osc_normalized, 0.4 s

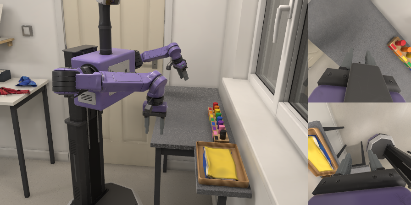R 445 -239 972, 0 0 -100, -94 -33 0, 50. L 289 540 986, 26 36 -90, 81 -58 0, 39. Base. Camera 909 -1235 1515, -40 85 -36, 90 43 2

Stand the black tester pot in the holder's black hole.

done
